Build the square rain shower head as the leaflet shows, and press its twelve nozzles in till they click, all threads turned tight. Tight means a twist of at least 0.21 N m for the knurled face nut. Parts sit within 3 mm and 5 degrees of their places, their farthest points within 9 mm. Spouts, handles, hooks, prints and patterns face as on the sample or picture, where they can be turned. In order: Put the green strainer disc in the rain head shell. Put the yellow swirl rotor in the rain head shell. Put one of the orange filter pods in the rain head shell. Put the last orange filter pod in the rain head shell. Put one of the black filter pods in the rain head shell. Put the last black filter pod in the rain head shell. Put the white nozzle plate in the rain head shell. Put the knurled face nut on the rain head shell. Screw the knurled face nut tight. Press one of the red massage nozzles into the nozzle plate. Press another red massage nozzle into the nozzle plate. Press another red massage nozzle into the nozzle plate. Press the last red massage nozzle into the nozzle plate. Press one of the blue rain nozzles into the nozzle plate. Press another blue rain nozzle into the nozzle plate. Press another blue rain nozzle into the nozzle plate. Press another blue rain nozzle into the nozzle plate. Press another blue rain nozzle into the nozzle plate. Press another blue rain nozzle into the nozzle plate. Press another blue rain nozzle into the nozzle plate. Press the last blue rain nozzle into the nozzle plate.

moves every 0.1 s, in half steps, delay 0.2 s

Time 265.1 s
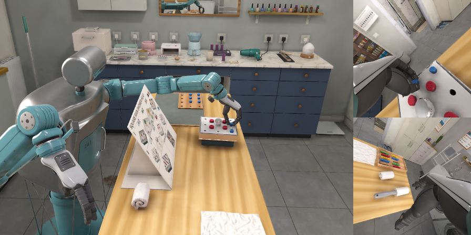C526 R440631393500600500570500428096t515488623i521606624m504606625e370632416 L566668574501600500400500509009t515466624i524442625m507442625e486639621

L501542506502526503500
L501538506502520503500
hold
hold
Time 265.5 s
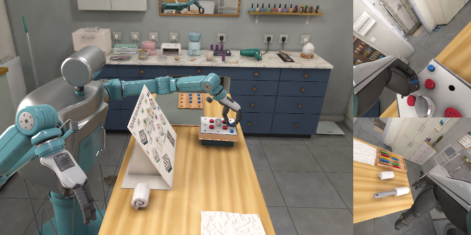C526 R439631393500600500570500428096t515488623i521606624m504606625e370632416 L566670574502600499402502519008t516465623i523442625m505443625e486641623

hold
L501522502t501482494i499510497m500508496
L501506502t500494498i500503499m500503499
L502504499502502503500t500501500i500499500m500499500
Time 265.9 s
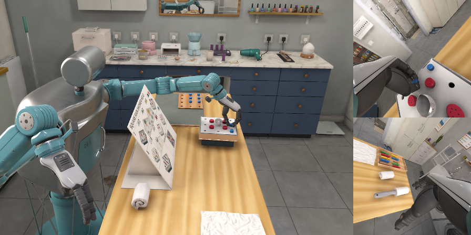C526 R439631393500600500570500428096t515488623i521606624m504606625e370632416 L566670574502600499403502523008t516465623i523442625m505443625e486641624

L500502500t500501500i499499500
Lt500501500i499498500m500498500
L500500500t500501500i499498500m500498500
L500494500t500504500i500496500m500496500
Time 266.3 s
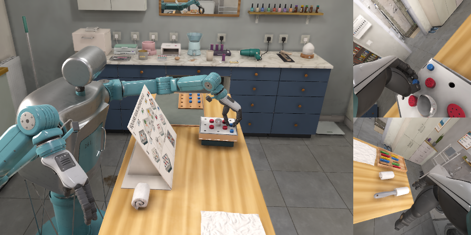C526 R440631393500600500570500428096t515488623i521606624m504606625e370632416 L566670574501600500403500523012t516468624i523440626m505441625e486640623

L500484500t500503500
L500468500t500503500i500495500m500495500
L499454503t499501500i500497500m501497500
L493450525500496500500i501498500
L485456550500494500500i501500500m501499500e489476541
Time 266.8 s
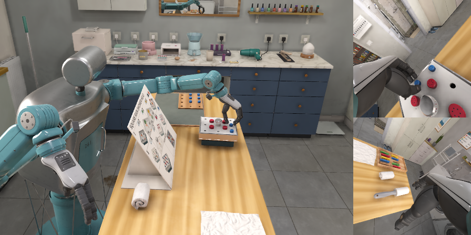C526 R440631393500600500570500428096t515488623i521606624m504606625e370632416 L566666575500600500403500523020t516471624i523436626m505437625e486639622

L480472578500492500500
L474492595500490500500
L472504604498488501500
L471510606499488503500
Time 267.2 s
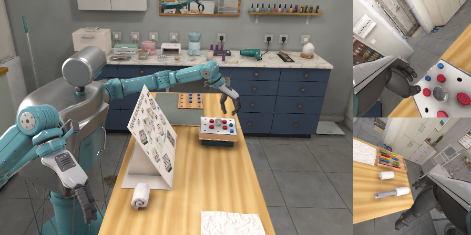C526 R440631393500600500570500428096t515488623i521606624m504606625e370632416 L563657584501600500402500520022t515472624i524434626m506435625e484634630

L470512605501488502500
L470512605501488502500
L470512605500488500500
L472512604500488500500
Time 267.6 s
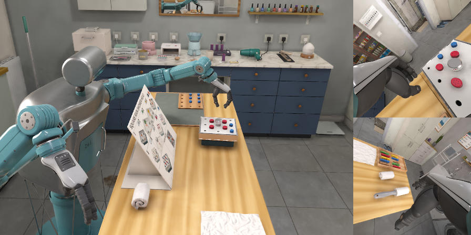C526 R440631393500600500570500428096t515488623i521606624m504606625e370632416 L557659606500600500401500511022t515472624i524434626m506434625e476638647

L472512604501488502500
L472510604500490500500e447498553
L470512605500490500500
L470512605500488500500
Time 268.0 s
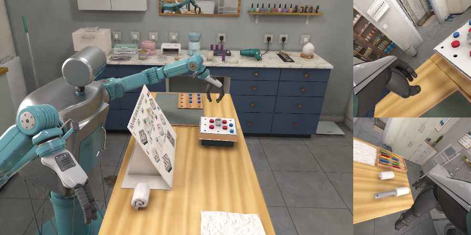C526 R440631393500600500570500428096t515488623i521606624m504606625e370632416 L550661629500600500400500502022t515472624i524434626m506434625e466640660

L472512604500488500500
L472514604501488502500
L472520604501488502500
L472528601500488500500
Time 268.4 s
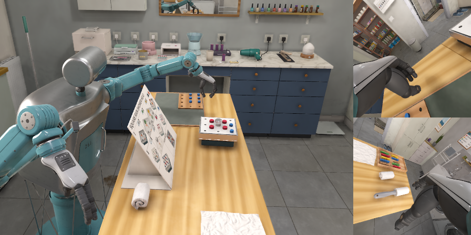C526 R440631393500600500570500428096t515488623i521606624m504606625e370632416 L544664651501600500400501494022t515472624i524434626m506434625e454640670

L476536587500490500500
L481542568500492500500
L488544544
L493540527500498500500
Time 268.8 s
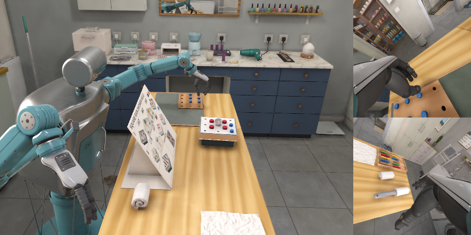C526 R440631393500600500570500428096t515488623i521606624m504606625e370632416 L538669672500600500401500486022t515472624i524434626m506434625e445640675

L496528514
L499518503
hold
hold
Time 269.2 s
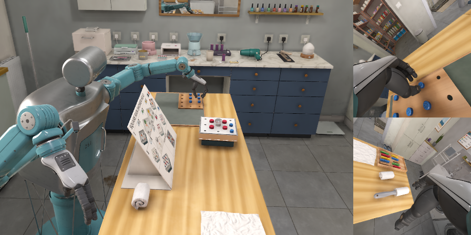C526 R440631393500600500570500428096t515488623i521606624m504606625e370632416 L536677679500600500401500484022t515472624i524434626m506434625e441641677

hold
L500508500
L499516498
L499522498
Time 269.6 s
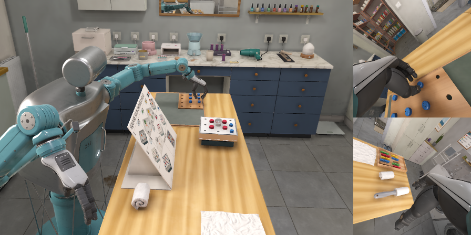C526 R440631393500600500570500428096t515488623i521606624m504606625e370632416 L536678678500600500401500484022t515472624i524434626m506434625e441641677

L500522500t500499501i500504500m500503500
L500520500t500497501i500506500m500505500
L500514500t500496501i500506500m500505500
L500508500t500495500i500506500m500505500
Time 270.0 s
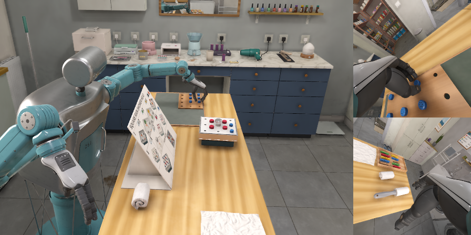C526 R440631393500600500570500428096t515488623i521606624m504606625e370632416 L536683678500600500401500484020t515471624i524436626m506436625e440641677

Lt500494500i500506500m500505500
Lt500498500i500502500m500501500
Lt500495498i499503498m500501498
Lt500491497i499504498m500503498
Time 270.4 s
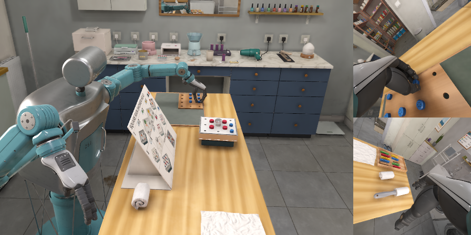C526 R440631393500600500570500428096t515488623i521606624m504606625e370632416 L536684678500600500401500484011t515468625i525442626m506441626e440641677

L500500500t501488496i498506498m500505498
L500494500
L500486500
L500472500i499506498m500506498
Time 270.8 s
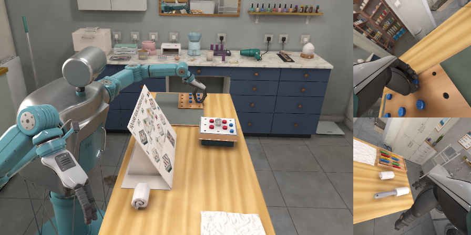C526 R440631393500600500570500428096t515488623i521606624m504606625e370632416 L536684678500600500401500484010t515466624i524442626m506440625e440641677

L501456497
L502442483500502500500
L504434463500504500500
L506440434500508500500
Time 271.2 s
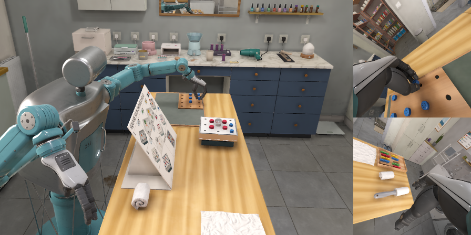C526 R440631393500600500570500428096t515488623i521606624m504606625e370632416 L536677678500600500401500484010t515466624i524442626m507440625e441641677

L509452410500510500500
L512466396500510500500
L512478392501510502500e539494480
L511484390501512502500
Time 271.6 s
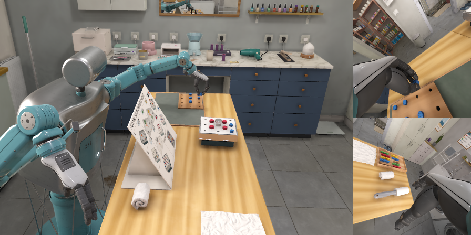C526 R440631393500600500570500428096t515488623i521606624m504606625e370632416 L538665663500600500401500489010t515466624i524442626m507441625e445641675

L511486390500512500500
L511490390498512501500
L511490390498512501500
L511488390499512498500
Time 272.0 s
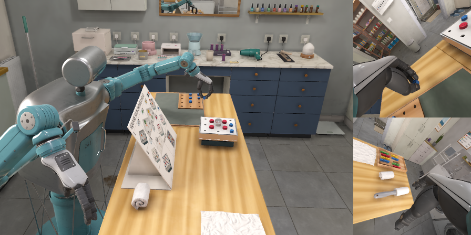C526 R440631393500600500570500428096t515488623i521606624m504606625e370632416 L540662639500600501400500498010t515466624i524442626m507441625e454640670

L511488390499512498500
L511490390500512500500e550490451
L513490389500512500500
L514488391500512500500
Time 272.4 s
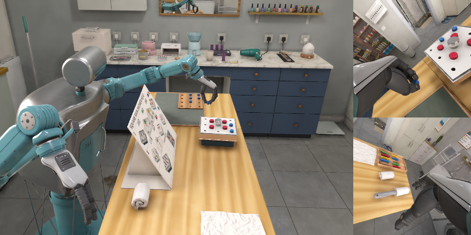C526 R440631393500600500570500428096t515488623i521606624m504606625e370632416 L543659616500600500400500507010t515466624i524442626m507441625e465640661

L512488392500512500500
L511490390500512500500
L511490390499512498500
L511492390499512498500
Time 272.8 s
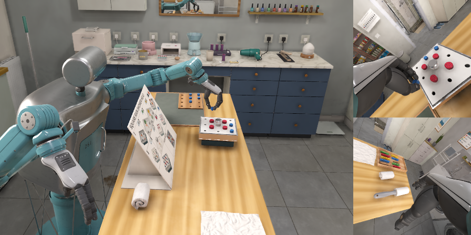C526 R440631393500600500570500428096t515488623i521606624m504606625e370632416 L545657592500600501401500515010t515466624i524442626m507441625e476638648

L510498393500512500500e530486423
L510510405500510500500e523490432
L508522422499508498500
L504534454t502490497m499506497
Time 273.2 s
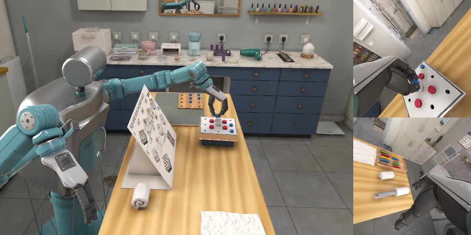C526 R440631393500600500570500428096t515488623i521606624m504606625e370632416 L548656569500600501403500524010t515466624i524442626m507441625e484636632

L502540483
L500532500
L501518502
L500508500
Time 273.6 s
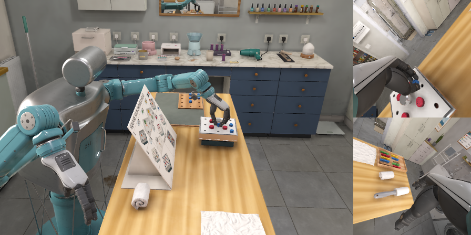C526 R440631393500600500570500428096t515488623i521606624m504606625e370632416 L549663561500600500403500526010t516466624i524442626m506441625e486638625

hold
hold
hold
L500510500t502487496i499507497m500506497
L500518500501500502500t502486495
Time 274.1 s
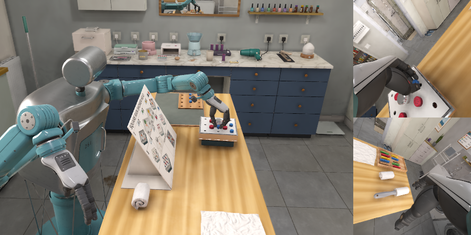C526 R440631393500600500570500428096t515488623i521606624m504606625e370632416 L549665561501600500404501526010t516467624i524442626m506441625e486639625

L500522500i498507497
L500518500
hold
L501506502
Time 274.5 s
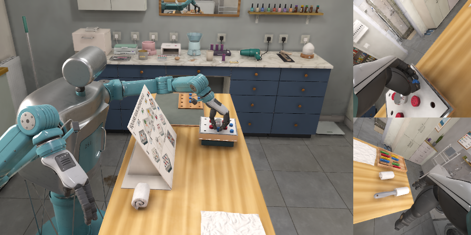C526 R440631393500600500570500428096t515488623i521606624m504606625e370632416 L549668561500600500404500526009t516466624i524442625m506441625e486641625

hold
hold
L500508500t501484495i499509497m499508497
L500512500t502477491i498512495m499511495
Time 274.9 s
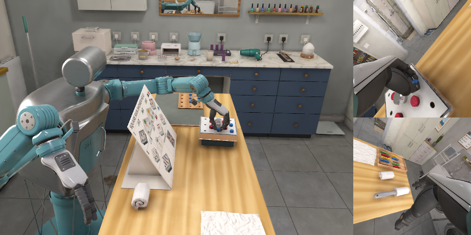C526 R440631393500600500570500428096t515488623i521606624m504606625e370632416 L549668561500600500404500526009t516466624i524442625m506441624e486641626

L498520501t502476491i498513495
L499528503500504500500
L500534504501516502500i497511496
L501538506501526502500
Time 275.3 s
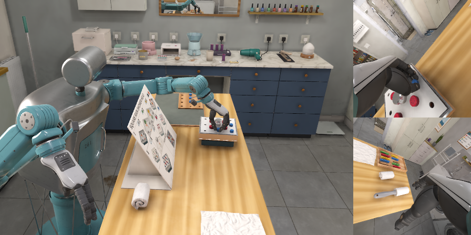C526 R439631393500600500570500428096t515488623i521606624m504606625e370632416 L548669561501600500404501527007t516465624i525444625m505441624e486642626

L501538506502520503500
hold
L503536505503502505500
hold
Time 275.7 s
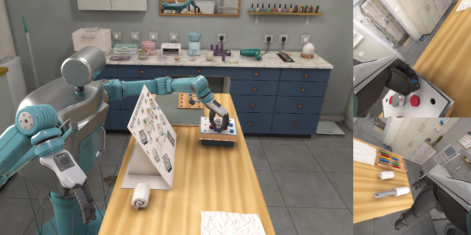C526 R439631393500600500570500428096t515488623i521606624m504606625e370632416 L548670561502600499408502539007t517465624i524443625m505442624e485643628

hold
L501520502t500479492i498510496m500509497
L500504500t500481494i498509497m501508498
L500500500t500483494m501507498
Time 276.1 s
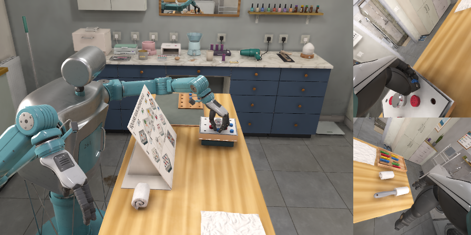C526 R439631393500600500570500428096t515488623i521606624m504606625e370632416 L548670561501600499408502540007t517465624i524443625m505442624e485643628

L500498500t500484494i498508497
L500496500t500485494i498508497
L500492500t500485495m500507496
L500486500t500486495
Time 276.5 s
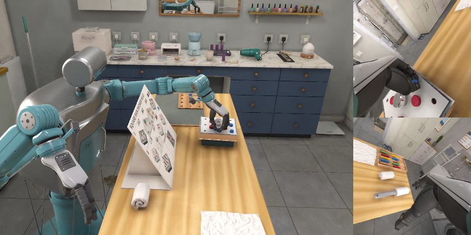C526 R440631393500600500570500428096t515488623i521606624m504606625e370632416 L548669561500600500408500540008t517465624i525443625m506441625e485643627

L499480498e499484498
L496490489
L493502479t500486496i498507498
L493510483
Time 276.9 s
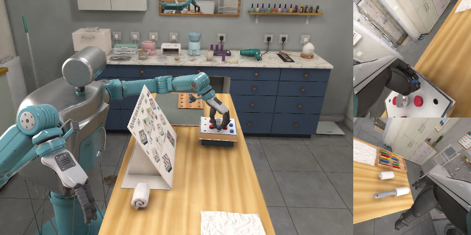C526 R440631393500600500570500428096t515488623i521606624m504606625e370632416 L548666561500600500408500539008t517465624i525443625m506441625e485641627

L499510494t501486496
L501508502
L501506502t501490497i498505498m499506498
Lt500497499i499502499m500502499
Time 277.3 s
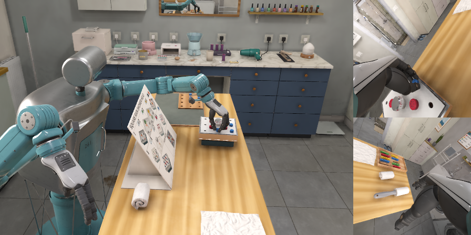C526 R440631393500600500570500428096t515488623i521606624m504606625e370632416 L547668558500600500408500540009t517465624i525443626m506441625e486641625

Lt500501500i500499500m500499500
Lt500501500i500499500m501498500
Lt500502500i500498500m500498500
Lt500502500i500498500m500498500
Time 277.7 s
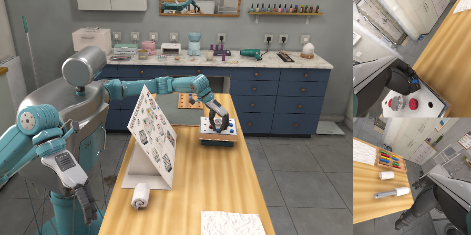C526 R440631393500600500570500428096t515488623i521606624m504606625e370632416 L547668558500600500408500540011t517467624i525441626m506439625e486641626

Lt500505500i500493500m500495500
L500494500t499504500m500495500
L500490500m500498500
L500492500t499501500i499499500
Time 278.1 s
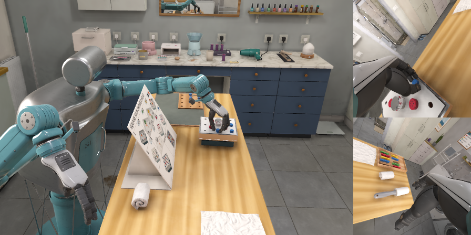C526 R440631393500600500570500428096t515488623i521606624m504606625e370632416 L547668558500600500408500540019t517470624i525437626m506436625e486641626

hold
hold
L500492500
L500484500500498500500
L500476500500494500500
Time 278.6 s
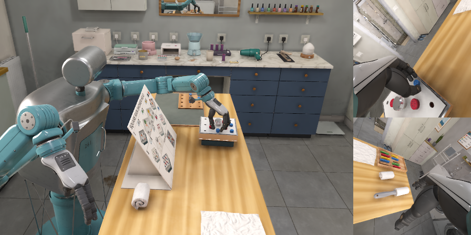C526 R440631393500600500570500428096t515488623i521606624m504606625e370632416 L547667558500600500408500540022t516472624i524434626m506435625e486641625

L500474500500492500500
L500484500500494500500
L502500499
L500506500500498500500
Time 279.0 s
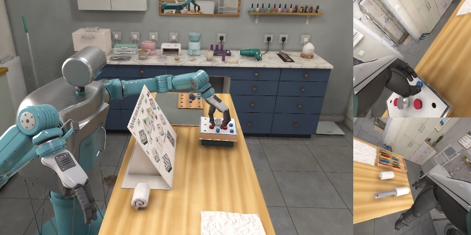C526 R440631393500600500570500428096t515488623i521606624m504606625e370632416 L547662558500600500407500536022t516472624i524434626m506435625e486638624

L500504500
hold
hold
L500508500
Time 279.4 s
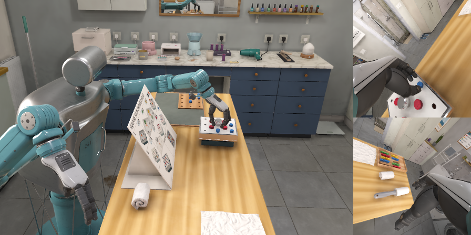C526 R440631393500600500570500428096t515488623i521606624m504606625e370632416 L548662558500600500406500535022t516472624i524434626m506435625e486638624

L498516501
L498522501
L500522500t500497500i500504500m500502500
L502518499t500494500i500506500m500504500
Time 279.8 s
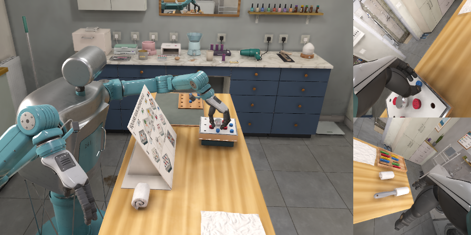C526 R440631393500600500570500428096t515488623i521606624m504606625e370632416 L547664559500600500406500535022t516472624i524434626m506435625e486639625

L500512500i500506500m500504500
L500506500t499495500i500506500m500504501
Lt499495500i500506500m500504501
Lt500499500i500502500m500501500
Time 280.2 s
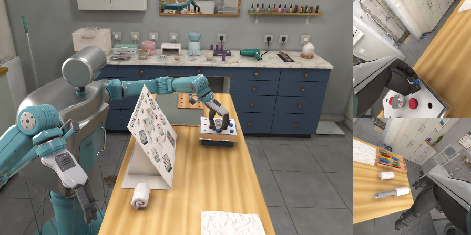C526 R440631393500600500570500428096t515488623i521606624m504606625e370632416 L547668558500600500406500535013t516467625i524440626m506438625e486641625

Lt501495498i499503498m500502498
Lt502491497i499504498m500503498
Lt502488496i499505498m500504498
L500496500
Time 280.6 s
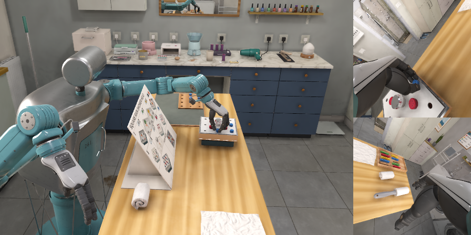C526 R440631393500600500570500428096t515488623i521606624m504606625e370632416 L547668558500600500406500535011t515467625i524442626m506439625e486641625

L500490500i499506498m500505498
L500476500500498500500t501490497
L501466502500494500500
L503464510500492500500
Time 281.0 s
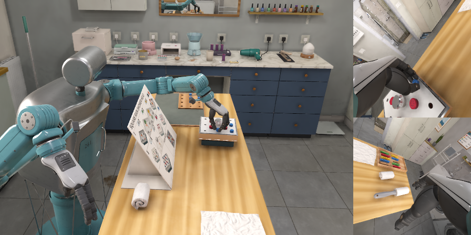C526 R440631393500600500570500428096t515488623i521606624m504606625e370632416 L547667558500600500406500535010t515466624i524442626m507439625e486641625

L507474517500492500500
L506500515500492500500e498492508
L503524505500494500500
L500526500500496500500
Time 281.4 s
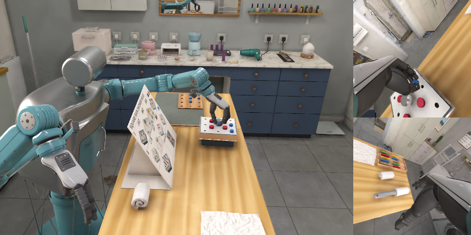C526 R440631393500600500570500428096t515488623i521606624m504606625e370632416 L548660561500600500404500529010t515466624i524442626m507440625e486638624

L500516500
hold
hold
hold
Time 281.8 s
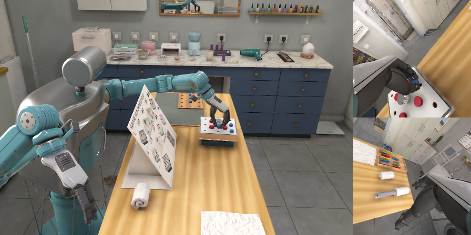C526 R440631393500600500570500428096t515488623i521606624m504606625e370632416 L548665561500600500404500527010t515466624i524442626m507440625e486639625

L500510500t502487496i498508498m499507497
L500520500t502486496
L500522500i498508497
L500518500
L500512500
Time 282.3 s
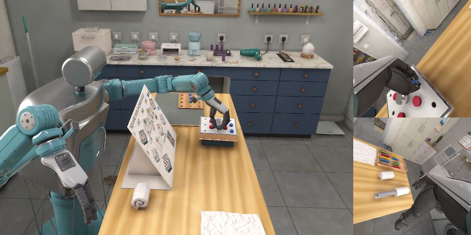C526 R440631393500600500570500428096t515488623i521606624m504606625e370632416 L548667561500600500404500527009t515466624i524442626m506440625e486640626

hold
hold
Lt502483494i499509497m500507497
L500512500t503476490i498512495m500510495
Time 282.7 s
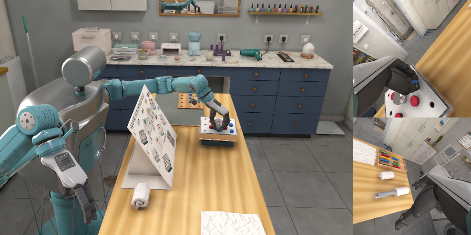C526 R440631393500600500570500428096t515488623i521606624m504606625e370632416 L548668561500600500404500527009t516466624i524442625m506440625e485641626

L501520502t503475490m500511495
L499528503503502501500i497512495
L500536504503514501500m499512495
L501542506501526502500
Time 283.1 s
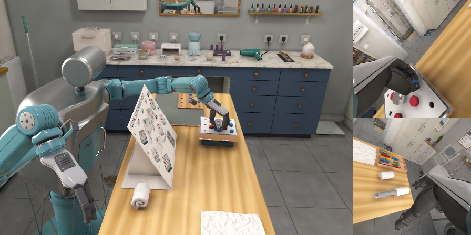C526 R439631393500600500570500428096t515488623i521606624m504606625e370632416 L548669561501600499404501527008t516464624i524443625m507440624e485641626

L501540506502520503500
hold
hold
hold
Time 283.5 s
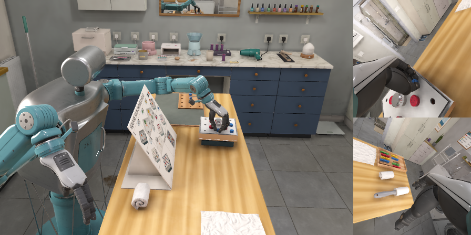C526 R439631393500600500570500428096t515488623i521606624m504606625e370632416 L548670561502600499408502539007t517464624i524443625m506440624e485643628

hold
L502520503t500488496i498507498m500506498
L500506500t500499500i500501500m500501500
L500504500502502503500t500501500i500499500m500499500
L500502500t500501500i500498500m500498500
Lt500501500i500498500m500498500
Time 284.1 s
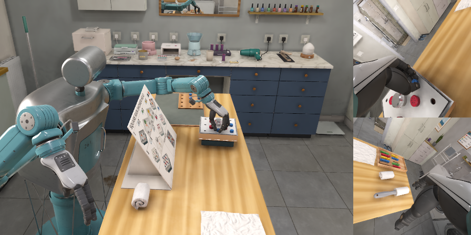C526 R440631393500600500570500428096t515488623i521606624m504606625e370632416 L548670561501600500408501539009t517465624i524442625m506440625e485642628

L500500500t500502500i500498500m500497500
L500494500t500504500i500496500m500496500
L500484500t500502500i500497500m500498500
L500468500t499503500i500496500m500498500
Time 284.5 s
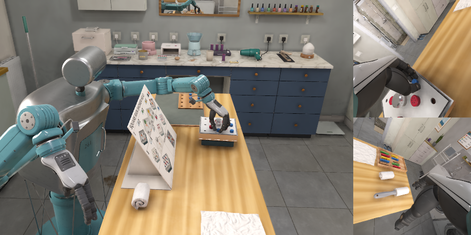C526 R440631393500600500570500428096t515488623i521606624m504606625e370632416 L548670561500600500408499540014t517467624i525439625m506436625e485642627

L499454505500498500500t499503500i499497500m501500500
L493450525500496500500
L489456550500492500500t499502500e487476537
L485472580500488500500
